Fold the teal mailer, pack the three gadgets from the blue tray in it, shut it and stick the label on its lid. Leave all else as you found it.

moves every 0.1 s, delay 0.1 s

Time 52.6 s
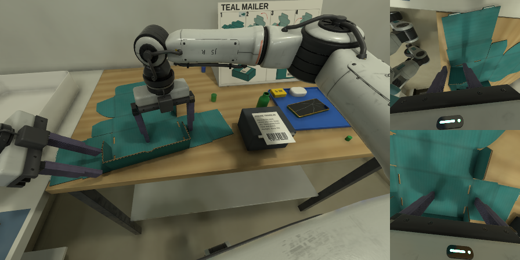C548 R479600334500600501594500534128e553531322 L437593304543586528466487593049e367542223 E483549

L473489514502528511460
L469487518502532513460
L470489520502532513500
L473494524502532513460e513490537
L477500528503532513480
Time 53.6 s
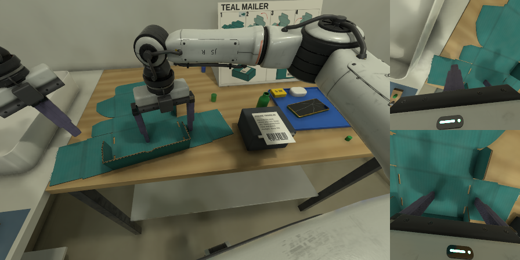C548 R479600334500600501594500534128e553531322 L414590327517599500571488569000e381536257 E483549

L493529514503530513500
L497521507503518508500
L499507503502506503500
hold
L500501501
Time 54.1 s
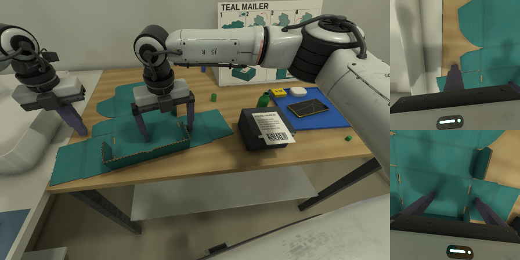C548 R479600334500600501594500534128e553531322 L411599334500600500594500534000e387537263 E483549

hold
L501505503
L503509506500501500500
L504507505
L505502503
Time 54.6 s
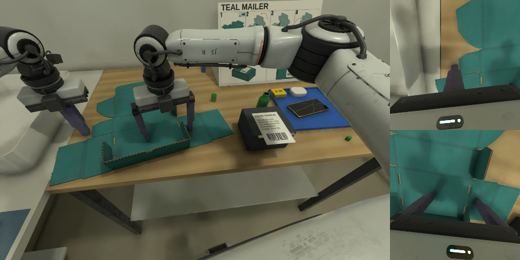C548 R479600334500600501594500534128e553531322 L412601336500600501594500533000e388538264 E483549

L504501502
L503501502
L504501503
L505500503
L505498503500500499500
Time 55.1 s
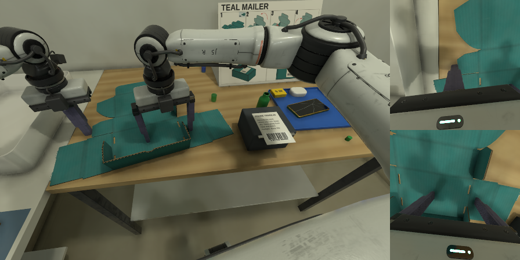C548 R479600335500600501594500534128e553531322 L413601336499600500594501533000e389538265 E483549

L505496503
L505495503
L505496502
L501498501
L498500500
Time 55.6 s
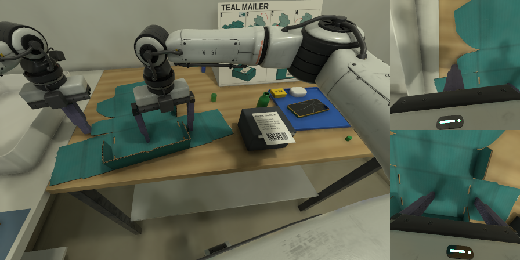C548 R479600334500600501594500534128e553531322 L413599336499600500594501534000e389537266 E483549

L497505500
L499508500
L501507501
L502503502
L503501502
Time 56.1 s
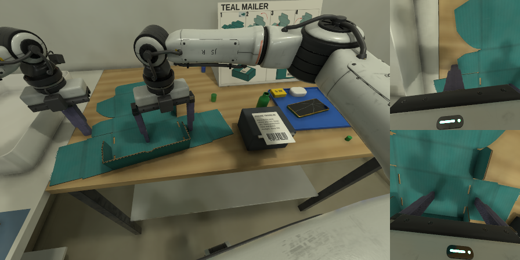C548 R479600334500600501594500534128e553531322 L412601336500600500594500533000e389538265 E483549

L503500502
L504501502
L505500503
L505498503
L505496503
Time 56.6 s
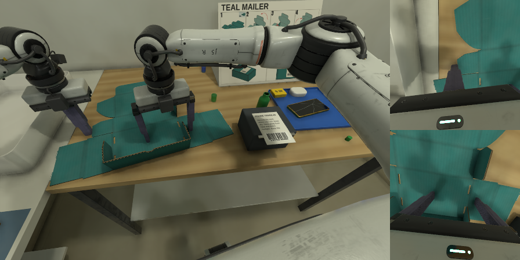C548 R479600335500600501594500534128e553531322 L413601336499600500594501534000e389538266 E483549

L506494503
L506494503501501498500
L506494503502501493500
L507493503504500488500
L510491504506500485500
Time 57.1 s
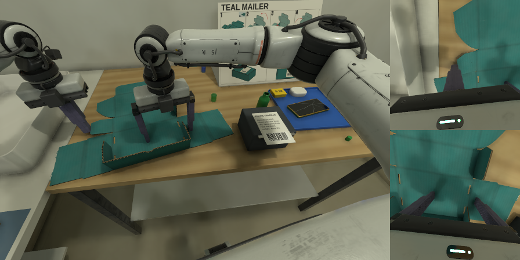C548 R479600335500600501594500534128e553531322 L413597336504600502594496533000e389537265 E483549

L512489505506501484500
L516488506504501488500
L519489507502501493500
L523491509501501496500
L526497509
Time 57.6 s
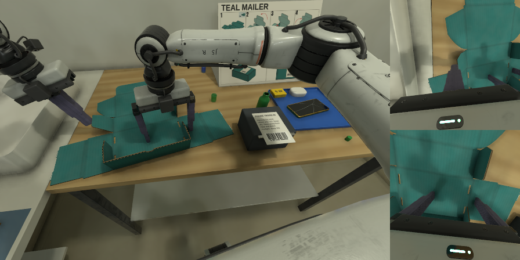C548 R479600335500600501594500533128e553531322 L418590338523597509591476532000e385538261 E483549

L526501510499500502500
L524500510499499504500
L524504510498500505500
L522511509498500505500
L518515507499500504500
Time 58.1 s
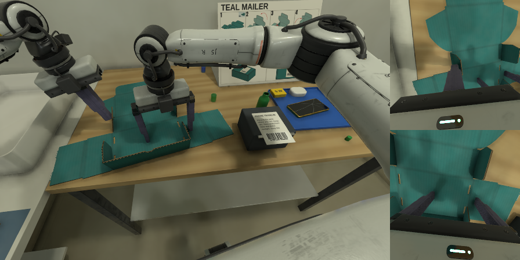C548 R479600334500600501594500533128e553531322 L432591343517598506593482532000e393536269 E483549

L513517505499500503500
L509517504499500502500
L505514503
L501509502
hold
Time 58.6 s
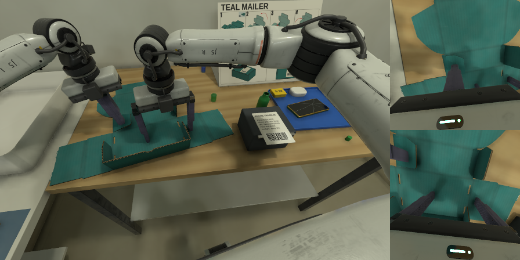C548 R479600334500600501594500533128e553531322 L438598345513599505593486533000e399538273 E483549

hold
hold
L500501501
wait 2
L496491500
L492482498
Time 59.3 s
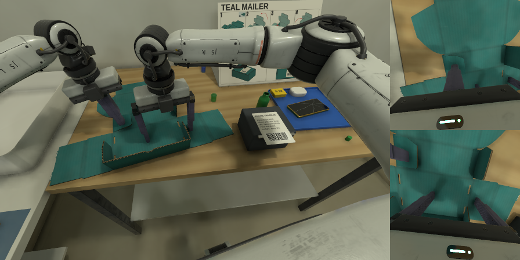C548 R479600334500600501594500533128e553531322 L438598345513599505593486533000e399539273 E483549

L486479496498500504500
L482481495497500507500
L477484493497500508500
L474487492497500508535
L485486501498500505500
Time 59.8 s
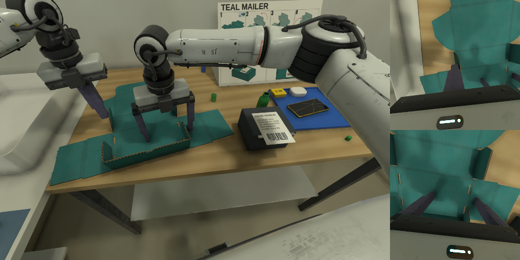C548 R479600334500600501594500533128e553531322 L428587342503600502594497533000e398532272 E483549

L498485510
L507491513
L510499513
L507502509
hold
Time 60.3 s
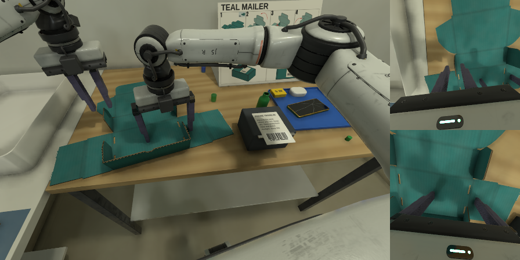C548 R479600334500600501594500533128e553531322 L429582346500600500594500533035e404528276 E483549

hold
hold
L500514502
L500525502500500500496
L500524501
L500517501
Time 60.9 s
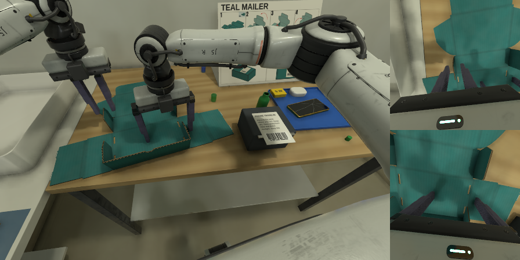C548 R479600334500600501594500533128e553531322 L429587347500600500594500533035e404531276 E483549

L500510501
L500505501500500500496
hold
L499502501500500500496
hold
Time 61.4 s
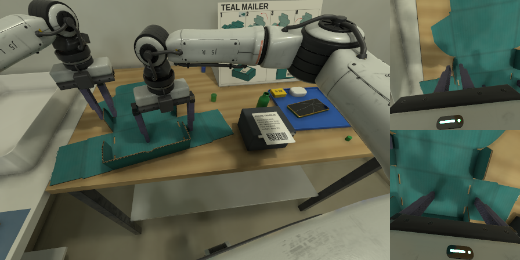C548 R479600334500600501594500533128e553531322 L429592347500600501594500533027e404533276 E483549

L500502501499500500496
hold
L500501501500500500496
hold
L500501501500500500496
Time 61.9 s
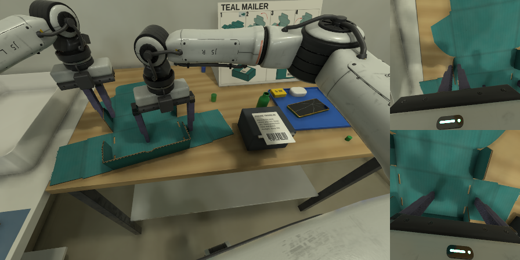C548 R479600334500600501594500533128e553531322 L429593347500600500594500533015e404533276 E483549

hold
L500501501500500500497
hold
L499501501500500500497
hold
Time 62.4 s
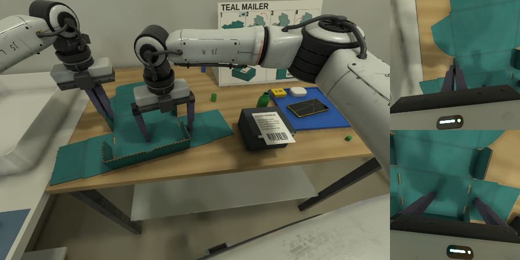C548 R479600334500600501594500533128e553531322 L429593347500600501594500533006e404533276 E483549

hold
hold
hold
L501497497501500500506
L503493493502500501500
L505490487502500501500
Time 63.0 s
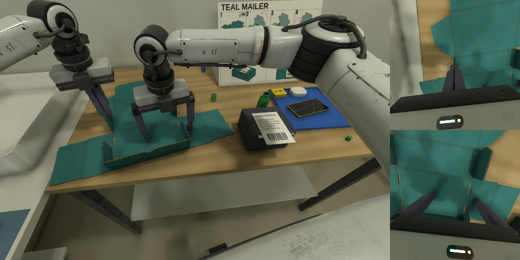C548 R479600334500600501594500534128e553531322 L429592346499600503594500533002e402533275 E483549

L507488483502500500500
L509490480502501500506e485494489
L510492480502501500500e487493490
L510496479501501500500
L510501479502502500500
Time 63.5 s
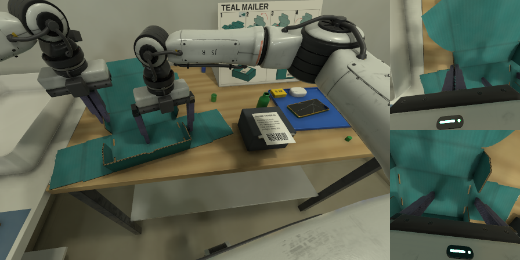C548 R479600334500600500593500536128e553531322 L432588337496599510594500534003e394531269 E483549

L511506478502502500500
L510510479501501500500
L510513481500501500500
L509516483500502500500
L506519488
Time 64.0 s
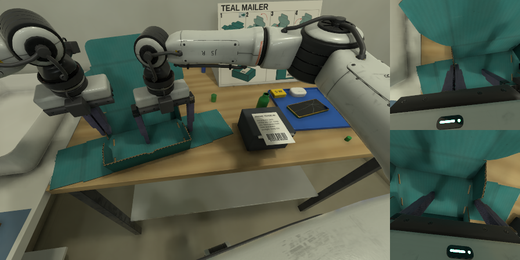C548 R479601334500600500593500536128e553531322 L435590327493598518594500534003e387532263 E483549

L505521493
L503522497498501499500
L502524499
L501520501
L501517501
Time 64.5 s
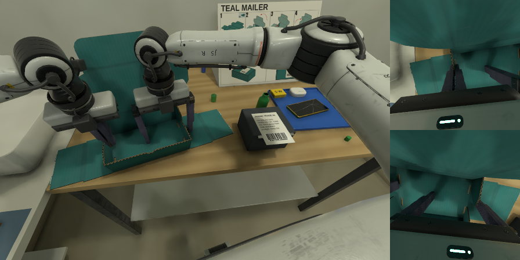C548 R479601334500600501593500536128e553531322 L436598324493598517594500534003e385536262 E483549

L502516501
L502516501
hold
L501513502
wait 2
R503496501
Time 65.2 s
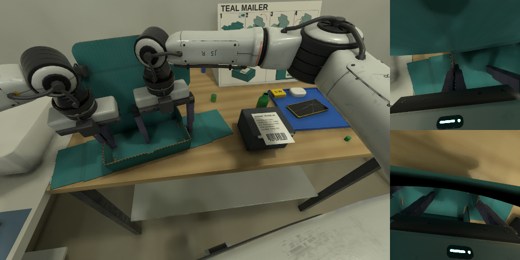C548 R479601334500600501593500536128e553531322 L437600323494598517594500533003e385537262 E483549

R504480501499504500500
R503472501499516503500
R503476498499528505500
R503481498499533506500
R503482497498534506500
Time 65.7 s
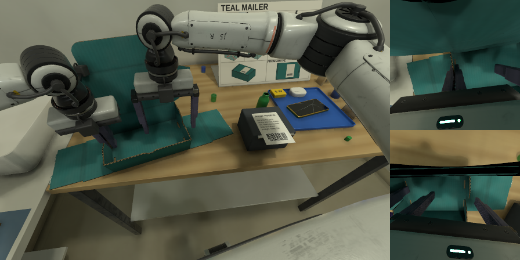C548 R481591333496600500599504513128e557527322 L437600323494598517594500533003e385537262 E483549

R503482498498534506500
R503482498499534505500
R505483496499534505500
R507485496498533506500
R511489495498533506500e523489494
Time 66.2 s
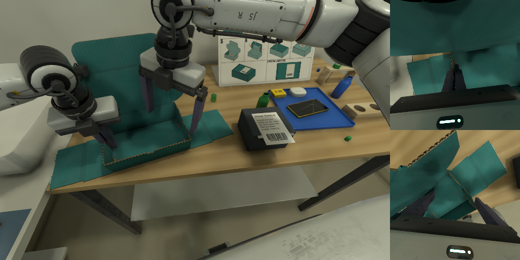C548 R483580331486599505585515450128e567522320 L437600323494598517594500533003e385537262 E483549

R514493494499534506500e523489493
R516496493499534505500e523495494
R516500493498531505500e519499495
R510512497498519503500e511505498
R503524501499507501500e504510501
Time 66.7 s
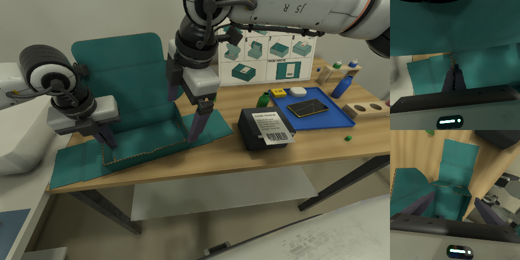C548 R491576327480597514536521409128e579518317 L437600323494598517594500533003e385537262 E483549

R499520503e500506501
R499509503e499504501
Re499500500
hold
hold
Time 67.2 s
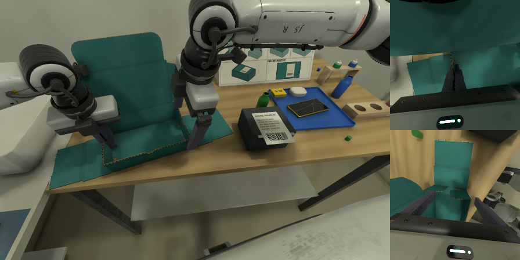C548 R492582327480597515530521407128e580520317 L437600323494598517594500533003e385537262 E483549

hold
R496504511 L501513501500501499490
R492507520
R493508517
R496507510
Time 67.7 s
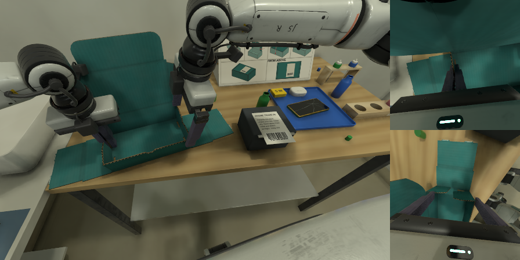C548 R490584331480597515531520407128e578521318 L437600323494598517594500533003e385537261 E483549

R498507505
R499508503 L501513501499501500500
R500508502
R500509501 L501513501499501500519
R500509501
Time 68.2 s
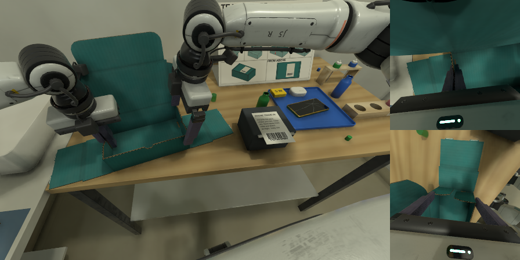C548 R489586334480597516531521407128e577523319 L436600323494598517594500534002e385537262 E483549

L501512502
L501512501
R501508500 L500511501
L500512501
L500512501500500500500
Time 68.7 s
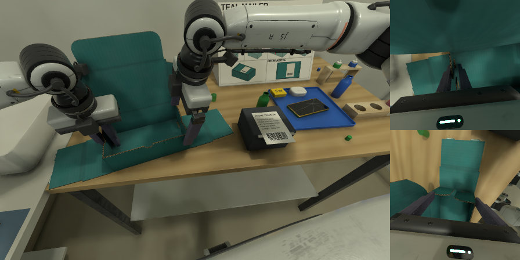C548 R489586334479596517530523408128e578523319 L437600323494598517594500533019e385537262 E483549

L500512500503500501500
L500512500507499502500
L500512500508498503500
L500512500508498503500
L500512499510499504500
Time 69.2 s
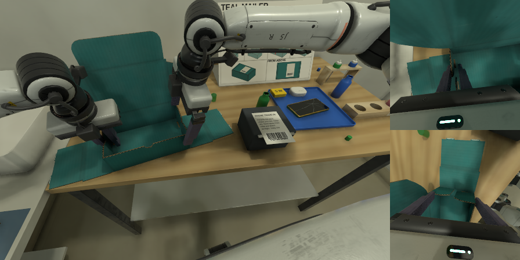C548 R489586334479596518530523408128e578523319 L437599324490596527594500535020e384537260 E483549

L500511498513500506500
L500511498515500506500
L500511497514500505500
L500512498507500503500
hold
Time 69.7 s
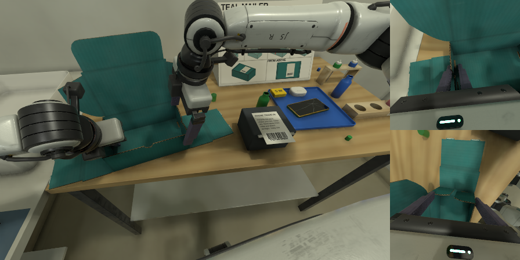C548 R489586334479596518530524408128e578523319 L437598323480582554593499535020e381539257 E483549

L500513498
hold
hold
L500512498496500499479
hold
L500511498
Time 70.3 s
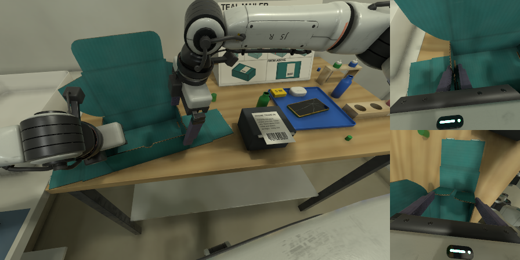C548 R489586334479596518530524408128e578523319 L437598323479581556593499536020e382539257 E483549

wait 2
L501512499
L501513499
R501507499 L501514499
R502502498
R503496497
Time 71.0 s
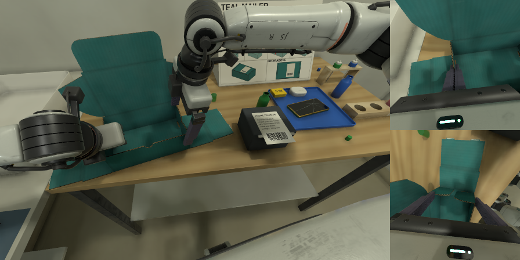C548 R489586334479596518530523408128e578523319 L437598323479581555593500536002e381539257 E483549

R508488496
R514482498
R522484503
R528487510499499499460
R526492517499495499460
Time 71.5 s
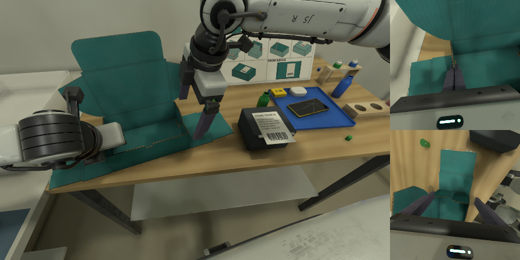C548 R497579334480597515531521407128e583520316 L437598323479581555593500536002e382539257 E483549

R523498520500488498460
R521502521501477495500
R522504520501467494460
R522507518501462493460e504504499
R523510516501461493460e501502500
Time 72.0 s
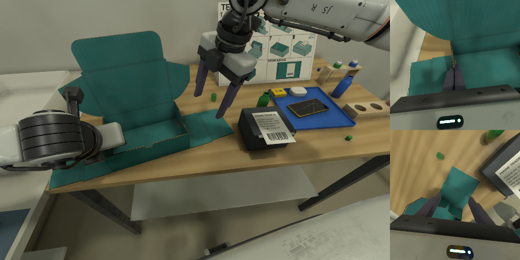C548 R510578344482598508567518428077e592523313 L437598323479581555593500536002e382539257 E483549

R523513514501460493460
R523515512501460493460
R523516511502461493473
R522517511502461493500
R519520510501462493500
